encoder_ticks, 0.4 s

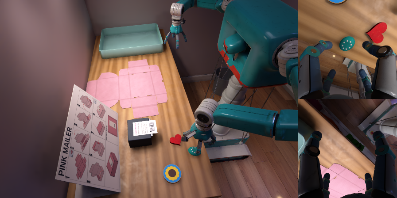R joints 41 74 -35 128 84 -98 -32, 355 -329 150, 0 0 -100, 0 100 0, 126, tips 0 -73 123, 72 0 123, 0 72 123, -72 0 123. L joints 68 86 -83 113 -91 69 23, 395 407 96, -1 1 -100, 95 -32 -1, 85, tips 0 49 123, 49 0 123, 0 -49 123, -49 0 123. Torso joints 417. Base. Camera 605 751 795, -2 -66 -75, -99 9 -6
2518,2885,1646,3500,3004,935,1689,126,0,-73,123,72,0,123,0,72,123,-72,0,123,2824,3029,1109,3336,1015,2828,2313,85,0,49,123,49,0,123,0,-49,123,-49,0,123,417,0,0,2048

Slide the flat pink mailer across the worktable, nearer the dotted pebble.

2518,2885,1647,3501,3005,935,1689,126,0,-73,123,72,0,123,0,72,123,-72,0,123,2859,3057,1137,3352,1059,2880,2302,85,0,50,123,49,0,123,0,-49,123,-49,0,123,417,0,0,2048
